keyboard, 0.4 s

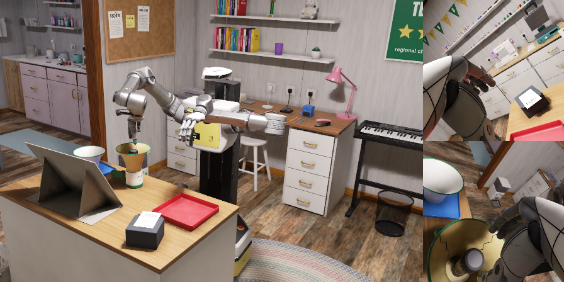R -353 634 1798, 0 100 0, -27 0 96, 64, tips 12 11 134, 26 92 136, 7 91 136, -11 44 71. L -91 583 1651, -15 87 -48, 26 50 83, 93, tips 10 3 134, 25 -106 136, 7 -105 135, -11 -107 131. Base. Camera 881, 1 33 94, 100 -3 0

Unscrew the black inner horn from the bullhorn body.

R> d1 f4 w1 e21 x13 thumb 1 4 0 index 0 -6 0 middle 0 -5 0
